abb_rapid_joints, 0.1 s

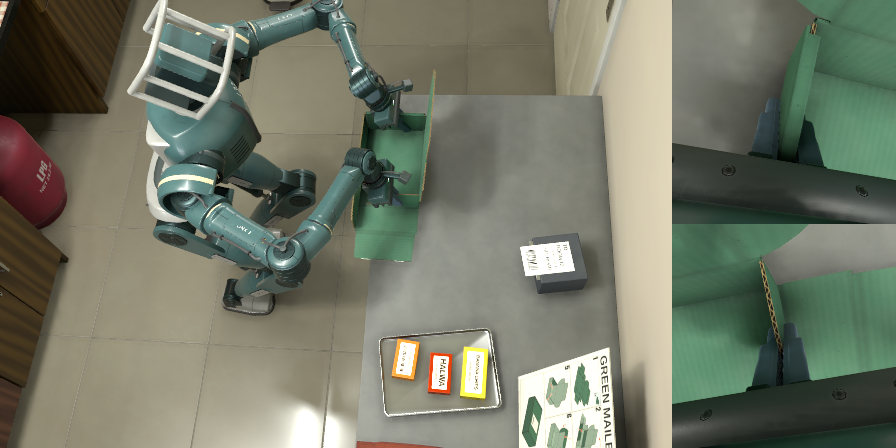R joints 100 36 -98 103 -103 78 -111, 524 -129 861, 38 0 -93, 0 -100 0, 2. L joints 80 35 -79 105 57 -86 67, 534 112 841, 49 -2 -87, -3 -100 1, 10. Torso joints 253. Base. Camera 655 -1036 2591, -15 43 -89, 99 9 -12
T_ROB_R: MoveAbsJ [99.7,35.8,-97.9,102.9,-103.3,78.0,-110.9], vmax, fine, tool0;
T_ROB_R: g_MoveTo 2.3;
T_ROB_L: MoveAbsJ [80.1,34.6,-78.9,105.4,56.9,-85.7,67.3], vmax, fine, tool0;
T_ROB_L: g_MoveTo 10.2;
Set_torso [252.8];
Set_base [0.0,0.0,0.0];

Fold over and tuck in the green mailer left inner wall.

T_ROB_R: MoveAbsJ [99.8,35.4,-97.9,102.2,-102.9,78.3,-111.4], vmax, fine, tool0;
T_ROB_R: g_MoveTo 3.9;
T_ROB_L: MoveAbsJ [78.3,34.9,-80.5,105.5,53.9,-83.6,68.2], vmax, fine, tool0;
T_ROB_L: g_MoveTo 9.9;
Set_torso [251.5];
Set_base [0.1,0.0,0.0];
